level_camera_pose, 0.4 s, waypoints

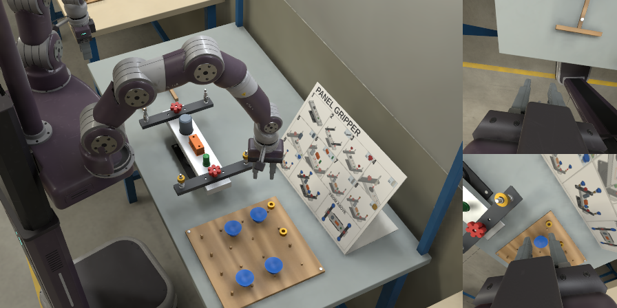R 94 1308 1098, -1 100 1, 100 1 -4, 36. L -491 1281 1613, 0 100 0, 39 0 -92, 37. Base. Camera 1448, 0 74 67, 100 0 0
R524827525499600501600501496036 L377820653500600500539500408037 B500500500

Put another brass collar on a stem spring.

R535840503500600500592500540036
